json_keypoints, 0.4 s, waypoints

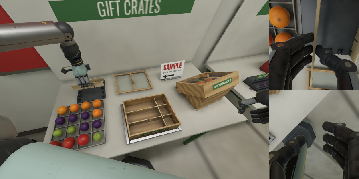R 426 -424 204, -1 0 -100, -26 -97 0, 30, tips 0 -24 144, 23 23 146, 0 23 146, -23 23 146. L 510 405 128, -7 -4 -100, 92 38 -8, 0, tips 0 9 145, 23 -7 147, 0 -8 146, -23 -8 147. Base. Camera 129 16 608, 63 13 -77, 20 -98 0
{"right": {"points": [427.3, -423.8, 324.5, 432.2, -399.8, 204.4, 419.4, -447.7, 204.5], "thumb": [0.0, -24.4, 144.4], "index": [23.0, 22.8, 146.3], "middle": [0.0, 22.8, 146.3], "ring": [-23.0, 22.8, 146.3]}, "left": {"points": [518.9, 409.8, 247.2, 519.2, 408.7, 126.8, 500.8, 401.1, 128.5], "thumb": [0.0, 8.9, 145.0], "index": [23.0, -7.3, 147.1], "middle": [0.0, -7.7, 146.3], "ring": [-23.0, -7.5, 146.7]}, "base": [0.0, 0.0, 0.000]}

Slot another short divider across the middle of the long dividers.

{"right": {"points": [427.7, -424.7, 323.8, 432.7, -400.4, 203.8, 419.8, -448.6, 203.9], "thumb": [0.0, -24.9, 144.5], "index": [23.0, 23.2, 146.4], "middle": [0.0, 23.2, 146.4], "ring": [-23.0, 23.2, 146.4]}, "left": {"points": [496.1, 275.1, 259.7, 494.8, 277.5, 139.3, 474.6, 279.0, 141.2], "thumb": [0.0, -6.7, 137.2], "index": [23.0, 1.9, 143.2], "middle": [0.0, -1.3, 143.7], "ring": [-23.0, 1.1, 142.8]}, "base": [0.0, 0.1, 0.000]}
